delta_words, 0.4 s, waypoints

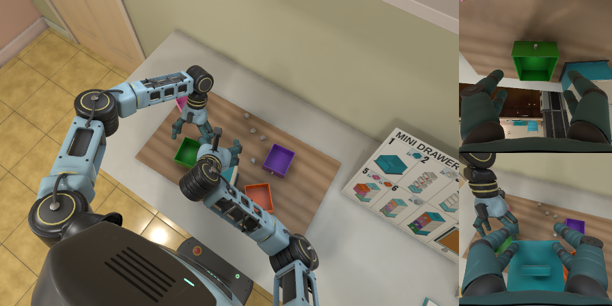R -24 758 319, 19 71 68, 96 0 -27, 55, tips 18 -36 131, 19 36 131, -19 36 132, -19 -37 132. L -134 914 410, -18 85 -49, 93 -1 -36, 97, tips 19 57 131, 19 -57 131, -19 -57 131, -19 57 131. Base. Camera 1855, 0 93 36, 100 0 0

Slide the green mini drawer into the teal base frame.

R right 33 up 24 near 8 tipaway 1 ccw 1 tipleft 1 open 28t500482500i500519500m500517499r500483499 L down 6 tipaway 0 open 1t500500500i500500500m500500500r500501500 B500500500
